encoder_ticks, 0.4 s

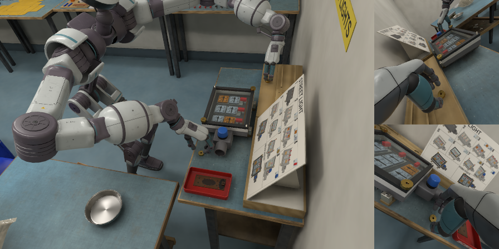R joints 134 63 -124 127 -137 53 -104, 647 -234 849, 0 0 -100, 99 13 0, 34, tips 22 31 153, 34 85 155, 9 86 155. L joints 123 48 -106 71 132 -63 -73, 833 300 896, 0 0 -100, -13 99 0, 34, tips 21 -31 153, 33 -85 155, 9 -85 154. Torso joints 395. Base. Camera 995 -906 1769, -35 61 -71, 91 39 -12
3573,2761,638,3493,492,2655,863,34,22,31,153,34,85,155,9,86,155,3452,2598,847,2856,3555,1330,1217,34,21,-31,153,33,-85,155,9,-85,154,395,0,0,2048

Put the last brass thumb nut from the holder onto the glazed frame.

3537,2753,639,3476,455,2641,881,34,21,31,153,33,85,154,9,86,154,3426,2596,855,2857,3547,1346,1209,34,21,-31,153,33,-86,154,9,-85,154,395,0,0,2048
